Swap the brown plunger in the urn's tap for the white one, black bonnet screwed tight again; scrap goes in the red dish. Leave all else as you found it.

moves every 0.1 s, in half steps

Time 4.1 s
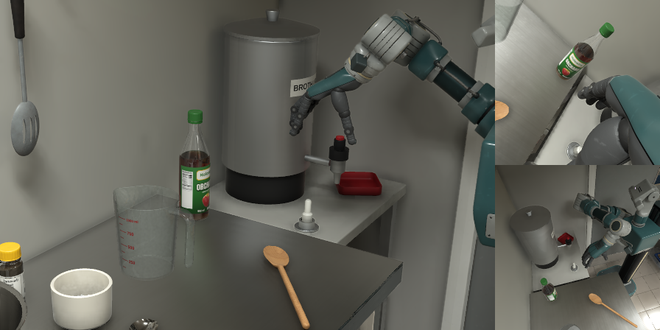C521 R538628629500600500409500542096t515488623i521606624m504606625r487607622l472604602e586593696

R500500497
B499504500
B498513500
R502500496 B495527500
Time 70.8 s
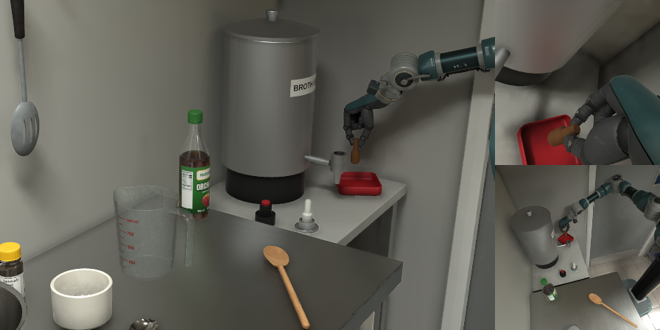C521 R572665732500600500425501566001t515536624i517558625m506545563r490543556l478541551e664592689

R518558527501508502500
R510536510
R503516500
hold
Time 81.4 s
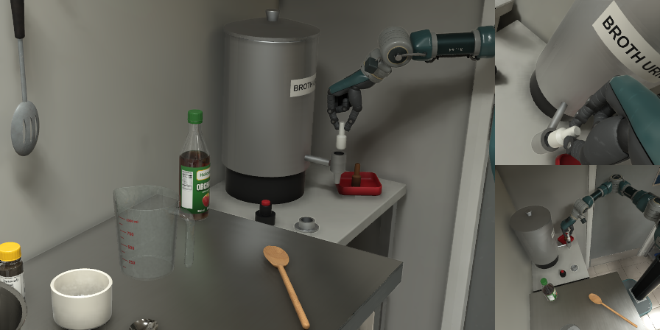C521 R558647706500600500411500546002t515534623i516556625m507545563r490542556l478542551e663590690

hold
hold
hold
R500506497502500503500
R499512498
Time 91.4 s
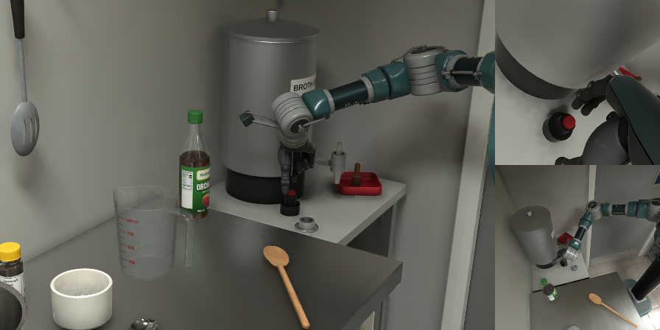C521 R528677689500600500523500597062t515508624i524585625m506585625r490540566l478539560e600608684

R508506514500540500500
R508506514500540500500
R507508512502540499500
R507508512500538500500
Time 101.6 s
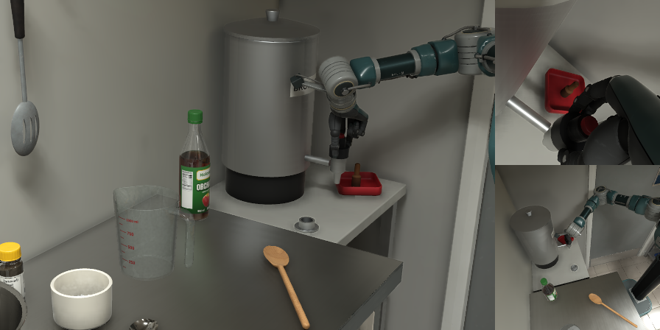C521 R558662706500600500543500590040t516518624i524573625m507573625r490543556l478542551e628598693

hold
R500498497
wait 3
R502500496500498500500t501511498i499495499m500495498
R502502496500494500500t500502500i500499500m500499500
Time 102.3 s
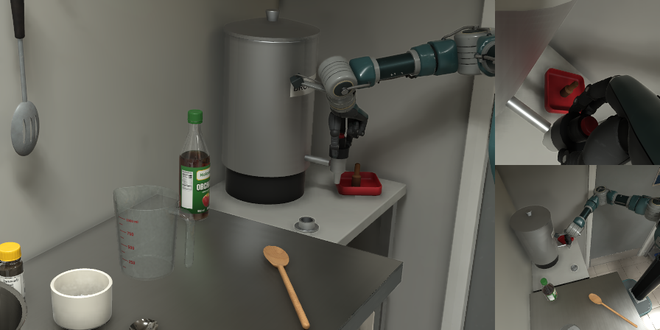C521 R558662706500600500543500590040t515518624i524573625m507573625r490543556l478542551e628598693

R502502496502486499500t500499500i500501500m500501500
R502500496502474499500t500498500i500501500m500501500
R500500497500440500500t499498500i500502500m500502500
R502500499500406500500t499498500i500502500m500503500
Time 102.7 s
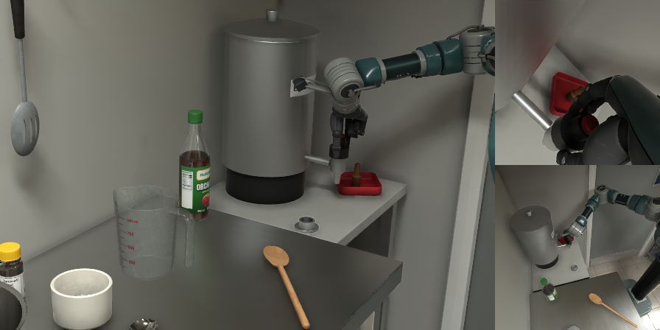C521 R558662706500600500523500597045t516516624i524575625m507575625r490543556l478542551e633597693

R503498498500386500500t499497500i500505500m500505500r500499502l500499502
R502496496501382502500i500504500r500499504l500499503
R502496496501384502500t500499500r500497505l501497504
R500498497501388502500r500499506l501499505
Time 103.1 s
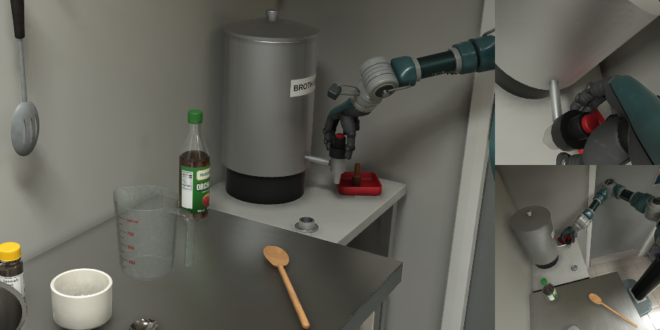C521 R558662706501600500455500589051t515513624i524580625m507580625r490541559l478540553e653594692

R500498497500402503500
R499496498500416503500r500501503l500500503
R499496498500426503500r500500502
R500496500500444503500r500500502l500500502
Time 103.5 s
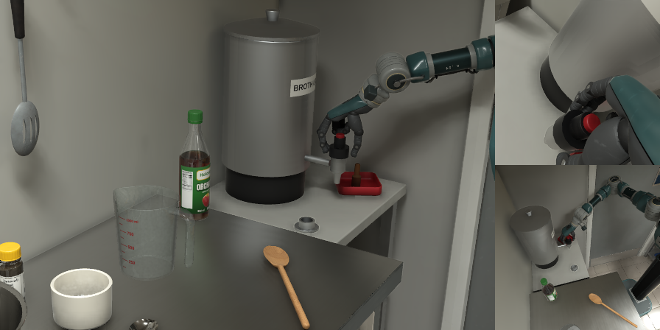C521 R558662706501600500410501543052t515513624i524580625m507580625r490541564l478539558e661592690

R500496500501470502500
hold
R501498494
hold
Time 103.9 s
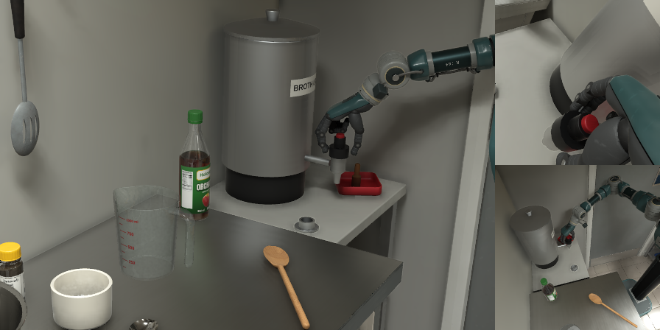C521 R558662706500600500403500525052t515513624i524580625m507580625r490541566l478539560e661592690

Rt500503500i499497500m500497500
R500500497500502500500t500509500i499491500m500492500
R500500497500506500500t500502500i500498500m500498500
R502500496500514500500t500506499i500498499m500498499r500500499l501500499
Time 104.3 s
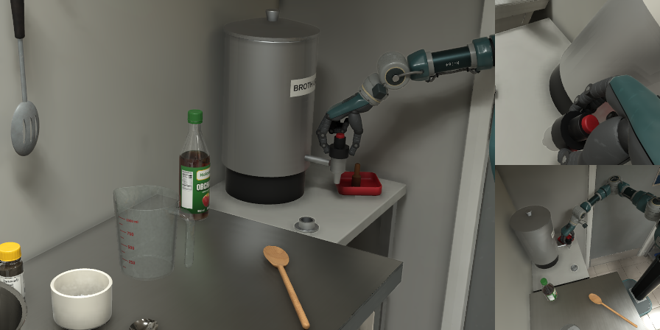C521 R558662706500600500404500526043t515518625i524575626m507575625r490541566l478539560e661592690

R502500496500524500500t501511498i499496499m499496499r500500497l501500497
R502500496499544498500t501517497i499492499m499493498
R501500494499564498500t502514497r500500497l501500497
R500498497500580500500t502515497i499490499m500491498r500500497l501500498
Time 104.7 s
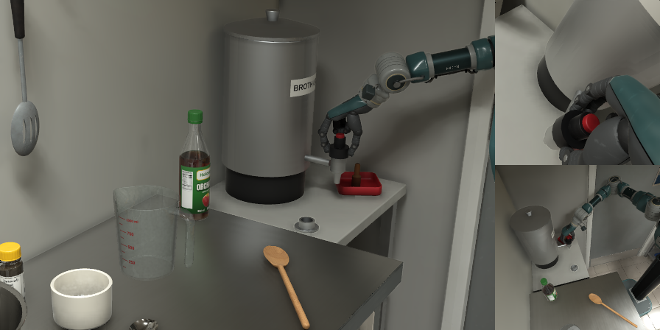C521 R558662706501600500415501552040t514521624i524576625m506575625r490541563l479539556e660593690

R500498497500596500500t502515497l500500498e450504513
R500500497500610500500r500500497l500500498
R500498497500618500500l500500498
R500500497500620500500
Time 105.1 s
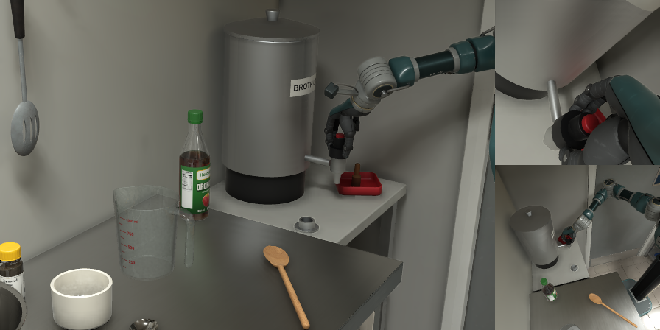C521 R558662706499600500471500596040t515520624i524575625m506574625r490540559l479539554e647595693

R500500497499620498500r500501497l500501498
R502498496499612498500
R502498496499574498500e435506497
hold
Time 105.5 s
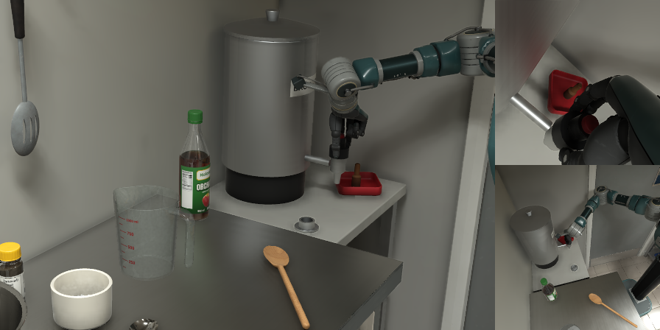C521 R558662706499600500541500591040t514520624i524574625m506574625r490541557l478540552e629598693

Rt502517496r499501499l500501499
hold
hold
Rt501509499i500496499m500497499
R503498498500496500500t500500501i500499500m500499500r501500500l500499501
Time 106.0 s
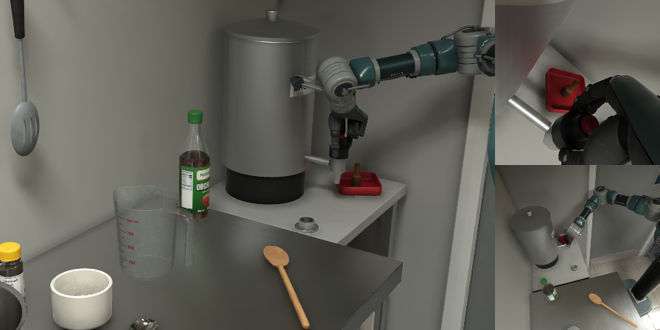C521 R558662706500600500543500590040t515519624i524574625m506574625r490542556l478541551e628597693

R502498499500488500500t500499500i500501500m500501500
R500500497500474500500t500499500i500502500m500502500
R500500497500440500500t499499499i500503500m500503500
R500498497500404500500t499498500i500503500m500503500
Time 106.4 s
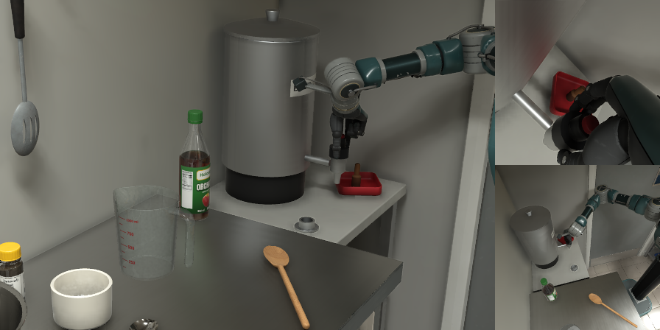C521 R558662706500600500523500597045t515517624i524577625m506576625r491542556l478540552e633597694

R503496498501386502500t500497500i500503500m500503500
R502498496501382502500t500497500r499499502l501500501
R500498497501384502500l501499502
R498498497501388502500t500499500m500501500r500499505l501499505
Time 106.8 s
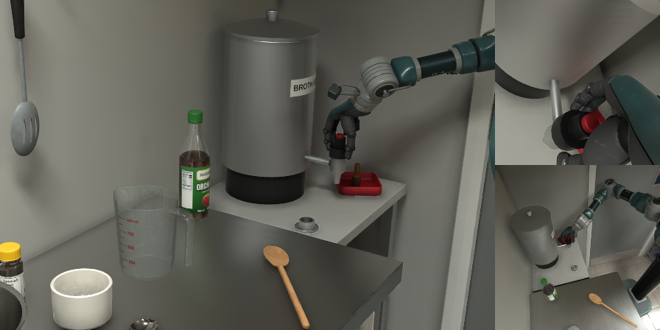C521 R558662706501600500455501589050t515514624i524580625m506579625r490541557l478540552e653594692

R499498498500402503500
R500498497500416503500l500499503
R502498499500426503500r500500502l500500502
R500496500500444503500r500500502
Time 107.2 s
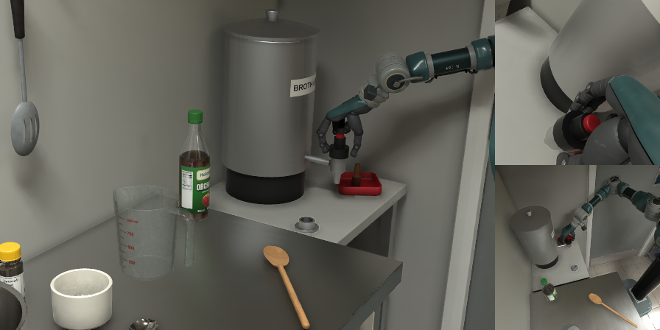C521 R558662706501600500407501537051t515513624i524580625m506580625r490541562l478539557e661592690

R499496498501470502500l501500502
Rr500500502
Rr500500502
Rl500500501
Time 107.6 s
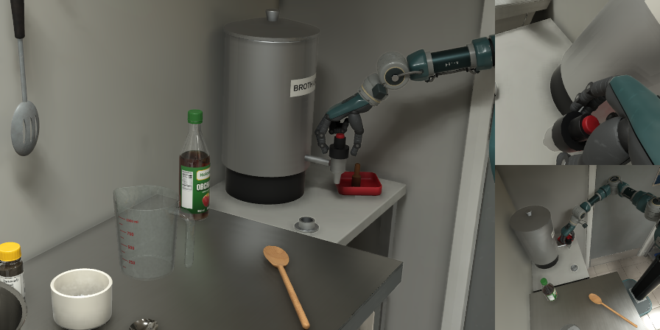C521 R558662706500600500403500525051t515513624i524580625m506580625r490541564l479539559e661592690

Rr500500502
hold
hold
R502500496
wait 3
R500498497500502500500t500506500i500494500m500495500
R500498497500506500500t500511500i500489500m500489500
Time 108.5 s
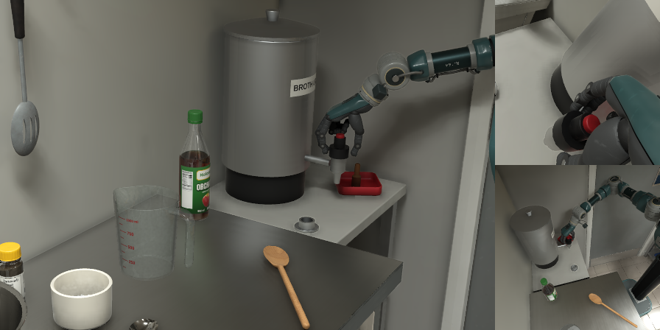C521 R558662706500600500403500525051t515514624i524580625m506580625r491540566l479539560e661592690

R500498497500514500500t500504500i500498500m500499500r500500499
R502500496500524500500t501506499i499498499m500499499r500500498l500501498
R504500495500544500500t502513497i499496498m500496498r500500497l501500497
R502500496500564500500t502515497i499493499m500493498r500500497l501500497
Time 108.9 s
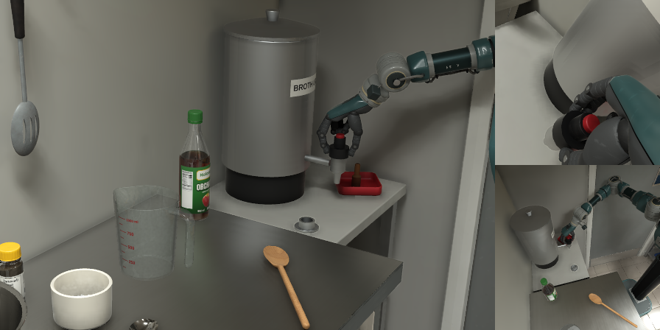C521 R558662706500600500409500542041t514520624i524576625m506576625r491541564l479539558e661593690

R500498497500580500500t502515497i499489499m500490498r499500497l501500497
R500498497500596500500r499500497e450504513
R500500497500610500500r500500497l500500498
R500498497500618500500r500500497l500500498
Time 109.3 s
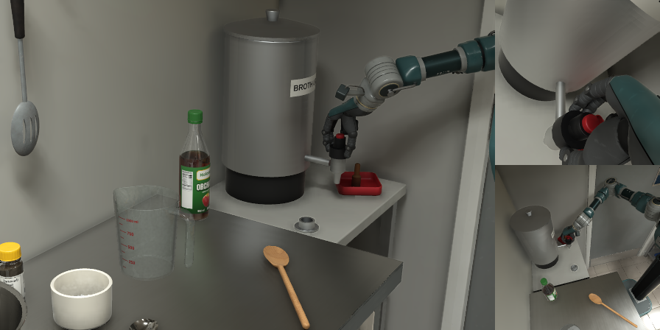C521 R558662706500600500452500588040t514520624i524575625m507575625r490540561l479539555e652594692

R500498497500620500500
R502500499499620498500t503516497m499493498r500501497l500501498
R503498498499612498500e403514499
R502498496499574498500
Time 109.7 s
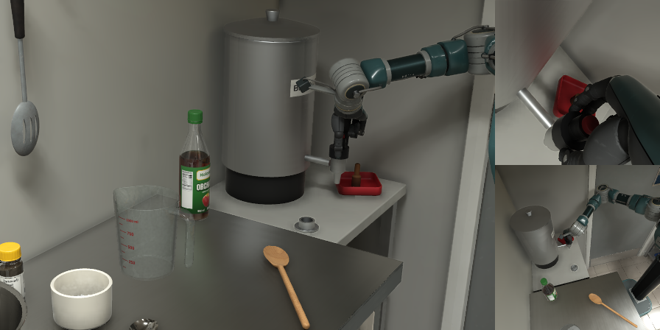C521 R558662706499600500531500595040t515519624i524574625m506574625r490541558l479540552e632598693

Rt502515498i499493499m500495499r500501499l500501499
hold
Rt502512498i499495499m500496499r499501499l500501499
Rt502514498i499493499m500495499r499501499
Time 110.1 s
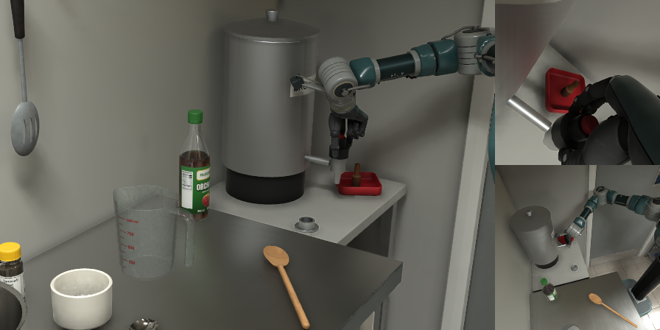C521 R558662706500600500543500590040t515519625i524574626m506574625r490542557l478541552e628598693

Rt501507499i499497499m500497499
R503498498500498500500t499500500i500499500m500499500r501500500
R502498499500492500500t500499500i500501500m500501500
R502498499500484500500t500499500i500502500m500502500
R500500497500458500500t500499500i500502500m500503500
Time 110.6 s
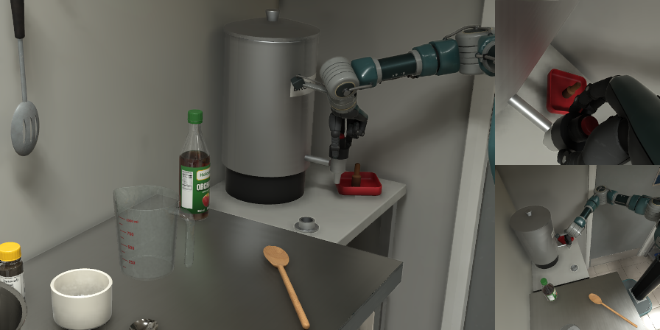C521 R558662706500600500538500593044t515517625i524576626m506575625r491542556l478542551e630597693

R500500497500420500500t500498500i500503500m500503500
R503498498501392502500t499496500i500504500m500504500r500499504l500500502
R503496498501382502500i500503500r499499504l500499504
R502498496501384502500r500497504l501497504
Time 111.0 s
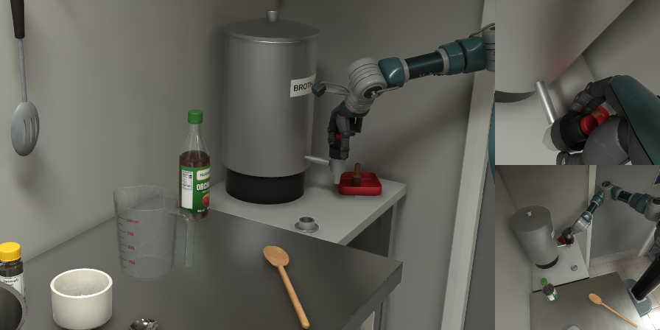C521 R558662706500600499474501596051t515514625i524580626m506580625r491541559l478541553e646595693

R499498496501388502500r500499505l501498505
R499498496501394502500t500500499i499500500r500500504l500500503
R499498498500408503500t500501500r499501503l500500503
R499498498500422503500r500500502
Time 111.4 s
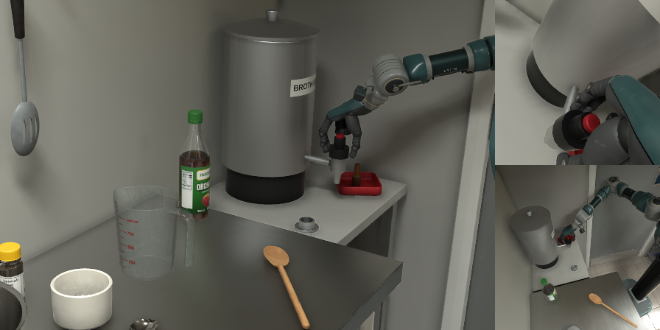C521 R558662706501600500416501554052t515513624i524580625m506580625r490540564l478540558e659593690

R499496498500432503500r500500502
R500496497501456502500l500500501
hold
hold
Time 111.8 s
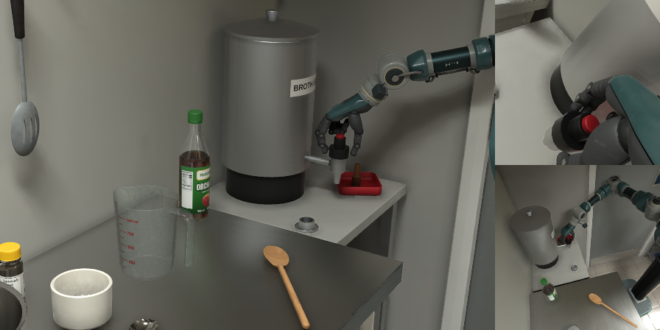C521 R558662706500600500403500525051t515514625i523580625m506580625r490540566l478539559e661592690

R500498497
hold
Rt500506500i500494500m500494500
R502500496500502500500t500511500i500489500m500489500
R502500496500508500500t500504500i500498500m500499500
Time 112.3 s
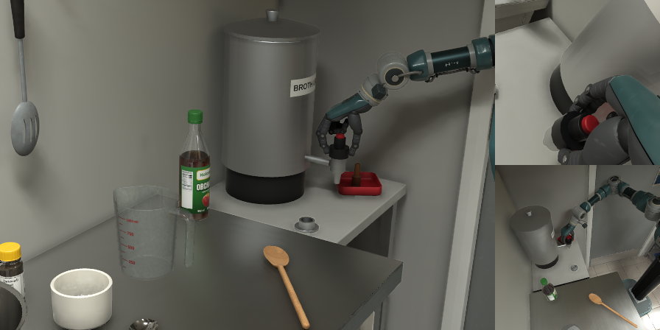C521 R558662706500600500403500526042t515518625i524575626m506575626r490540566l478539559e661592690

R502498496500518500500t501508498i500497499m500497499r500500498l501500498
R502500496500534500500t502515497i499494499m500494498r500500497
R502500496500556500500t502516496i499492498m500492497l501501497
R500500497500572500500t502517496i499490498m500490497r500500497
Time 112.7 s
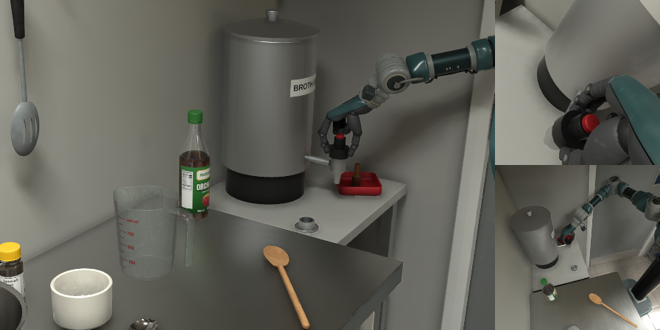C521 R558662706500600500415500553040t515521624i524576625m506576625r490540563l479540557e660592690

R500500497500588500500r500500497l501500498e461502512
R500498497500602500500r500500497l500500498
R500498497500614500500m499491498r500500497l500500498
R500498497500620500500
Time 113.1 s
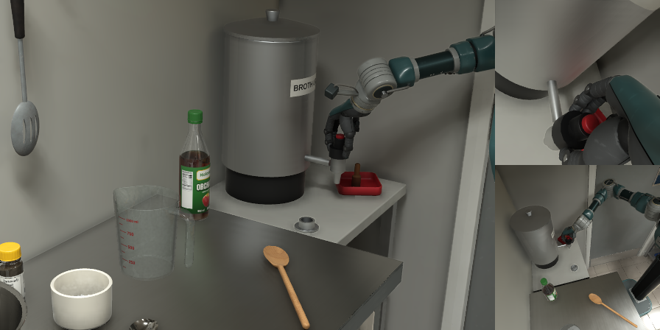C521 R558662706499600500470500596040t515520624i524575625m506575625r490540560l479540554e649594693

R500498497499620498500r500501497l500501498
R500498497499620498500
R502498496499594498500
R502498496500550497500t503518497r499501498l500501498
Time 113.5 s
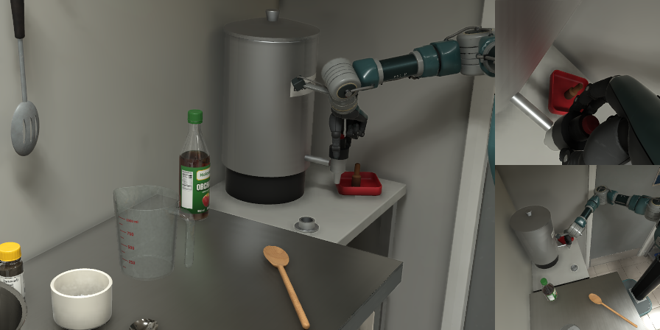C521 R558662706500600500540500591040t514520624i524574625m506574625r490541557l479541552e630598693

R503498498500516500500
hold
Rt503518496r500502499
Rt502514497i499494499m500495499r500501500
R500498497499498498500t500505500i500498500m500498500
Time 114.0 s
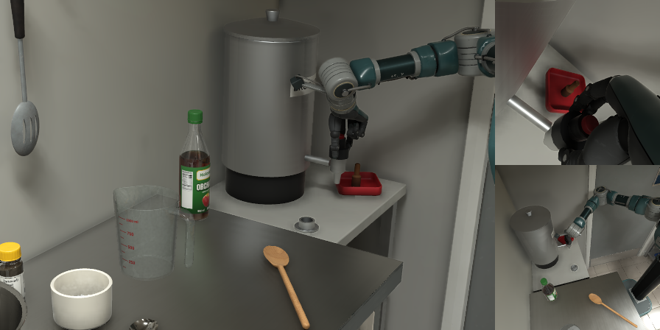C521 R558662706499600500543500590040t515519624i524574625m506574625r490543556l478542551e629598693

R500498497500494500500t500499500i500501500m500501500r500499500
R500498497500488500500t500499500i500501500m500501500r500499500
R502500496500474500500t500498500i500502500m500502500
R500500497500440500500t499498500i500502500m500503500e548484503
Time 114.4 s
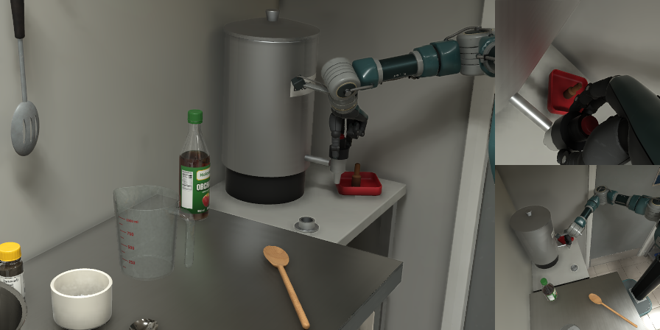C521 R558662706500600500534500594044t516517625i524576625m506576625r490542556l478542551e630598693

R502498499500406500500t499496500i500504500m500504500
R503496498501386502500t499497500i500502500m500502500
R502498496501382502500t500498500m500501500r500498502l500499503
R499498496501384502500i500501500r500499506
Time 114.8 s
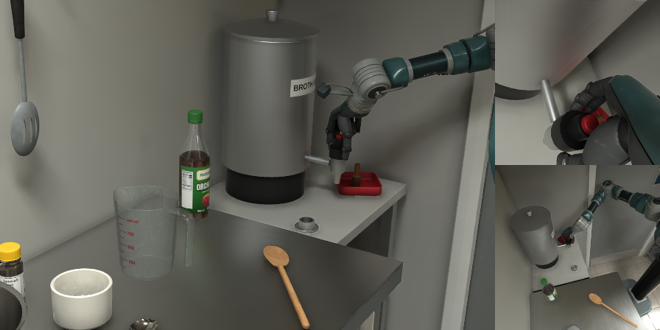C521 R558662706500600500474500597050t515514625i524579625m506579625r490542556l478542551e648594693

R499498496501388502500m501501500r500499505l501498506
R500496497500402503500i499501500r500500504
R500496497500416503500l500500503
R499496498500426503500r500500502l500500502
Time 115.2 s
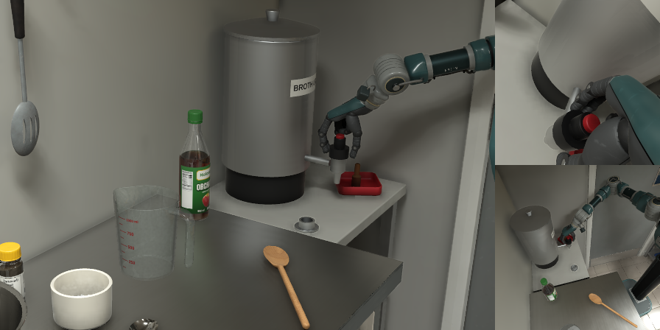C521 R558662706501600500413501549051t515514625i524580625m507580625r490540562l479540557e660592690

R499498498500444503500r500500502l500500502
R500498500501470502500r500500502
R500498497r500500502
Rr500500502
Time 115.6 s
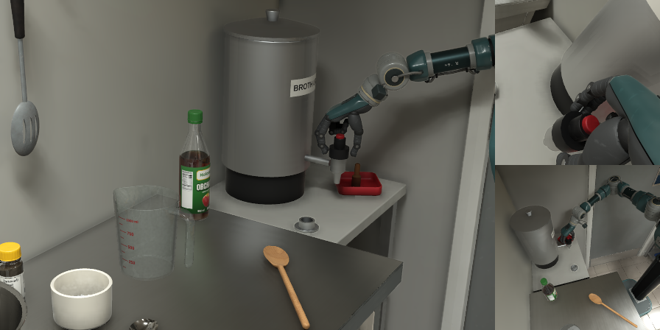C521 R558662706500600500403500525051t515513625i523580625m507580625r490540564l478540559e661592690

hold
Rt500503499i500498500m500498500
R502498496500502500500t500509499i500492500m500492500
R502498496500504500500t500501500i500498500m500498500
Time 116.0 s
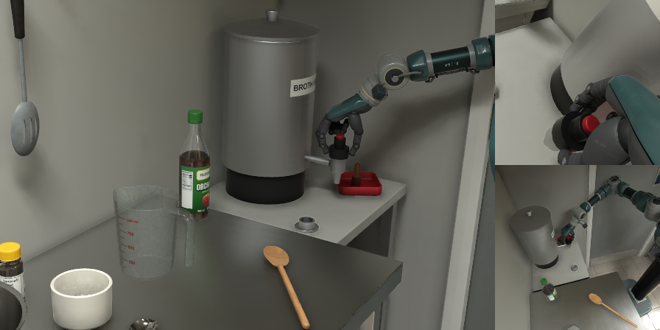C521 R558662706500600500403500525045t515517624i523577625m507577625r490540566l478540559e661592690

R502498496500512500500t500505500i500498500m500498500r500500499
R502500496500524500500t501511499i500497500m500496499r500500497l500500498
R502500496500546500500t501517497i499493499m499493498l501500497
R502500496500566500500r500500497
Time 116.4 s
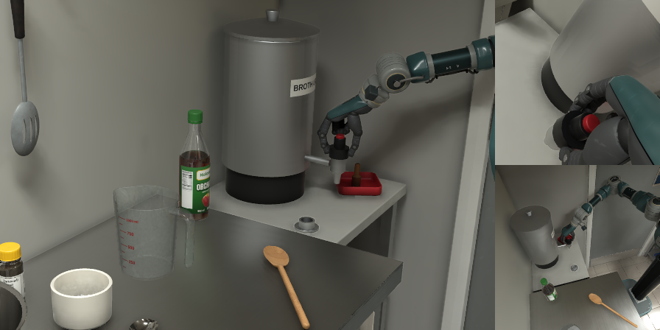C521 R558662706500600500412500547040t515521624i524575625m506576625r490540563l479540557e661592690

R500500497500578500500t502516497i499490499m499490498r500500497l501501498
R502500499500594500500r500500497l500500498e450504513
R502500499500610500500r500500497l500500498
R502498499500618500500i499491498r500500497l500500498
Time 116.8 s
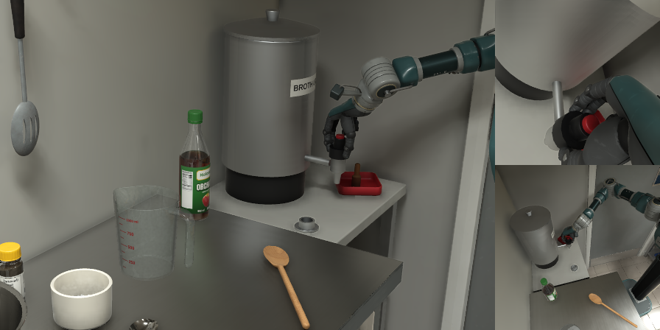C521 R558662706500600500451500587040t515520624i524575626m506575625r490540560l479540555e652593692

R502500499499620498500t501514497i499493498m500492498l500501498
R503500498499620498500t501516497i499492499r500501498l500501498
R505498496500612497500t501517497i499492499m500492498l500501498
R505498496500574497500r500501498
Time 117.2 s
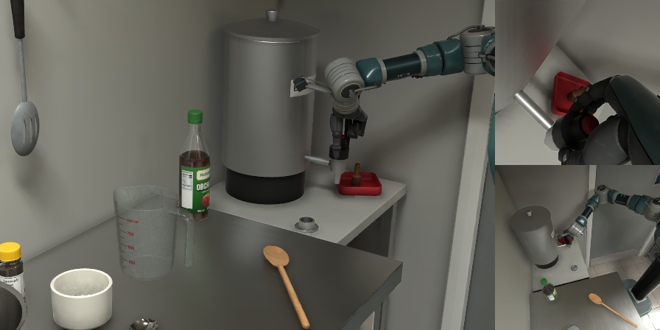C521 R558662706499600500530500595040t515520624i524574625m506574625r490541558l478541552e632597693

Rt500515497i499494499m500493498r499501499l500501499
Rt500512498i499495499m500494499
R505498496500500500500t500514497i499494498m500494498r500502499
Rt500516497i499493499m500493498
Rt500518496i499492499m499492498
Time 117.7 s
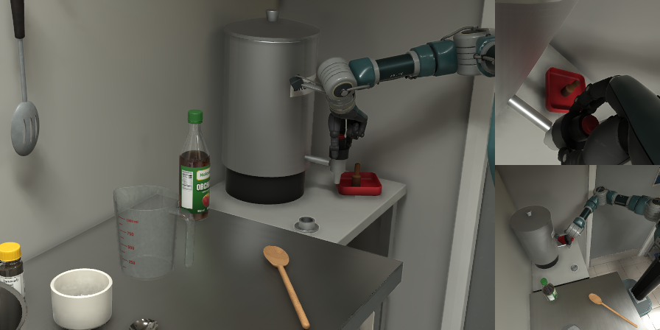C521 R558662706500600500543500590040t516520624i524574625m507574625r490543556l478542551e628598693

R502498496
hold
Rr499500500
hold
R503498498t500510498i499495499m500495499
R504498499500496500500t500502500i500499500m500499500r501500500
R506498498500492500500t500499500i500501500m500501500
R505498496500484500500t500499500i500502500m500502500
